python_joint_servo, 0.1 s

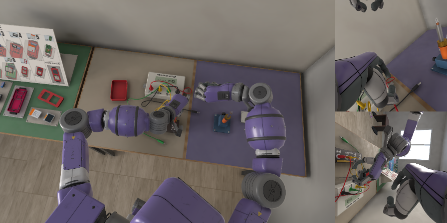R joints 114 13 -77 42 140 -73 -137, 645 64 286, 46 66 -59, -78 61 8, 10, tips 18 29 106, 17 65 108, 6 43 74, -10 40 66. L joints 96 46 -84 111 24 -62 78, 593 107 123, 28 -11 -95, -96 5 -28, 10, tips 17 -29 106, 18 -65 108, 6 -43 74, -10 -41 66. Torso joints 420. Base. Camera 247 15 1068, 29 15 -94, 46 -89 1
right.servo_j([1.996, 0.226, -1.335, 0.741, 2.445, -1.280, -2.384])
right.gripper.move(0.010)
right.move_thumb(0.018, 0.029, 0.106)
right.move_index(0.017, 0.065, 0.108)
right.move_middle(0.006, 0.043, 0.074)
right.move_ring(-0.010, 0.040, 0.066)
left.servo_j([1.680, 0.798, -1.461, 1.933, 0.415, -1.074, 1.355])
left.gripper.move(0.010)
left.move_thumb(0.017, -0.029, 0.106)
left.move_index(0.018, -0.065, 0.108)
left.move_middle(0.006, -0.043, 0.074)
left.move_ring(-0.010, -0.041, 0.066)
torso.move(0.420)
base.move(0.000, 0.000, 0.000)

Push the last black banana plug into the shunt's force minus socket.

right.servo_j([1.996, 0.225, -1.335, 0.739, 2.446, -1.281, -2.385])
right.move_middle(0.006, 0.043, 0.073)
right.move_ring(-0.010, 0.041, 0.065)
left.servo_j([1.649, 0.748, -1.422, 1.857, 0.461, -1.102, 1.442])
left.move_middle(0.006, -0.044, 0.074)
left.move_ring(-0.010, -0.041, 0.065)
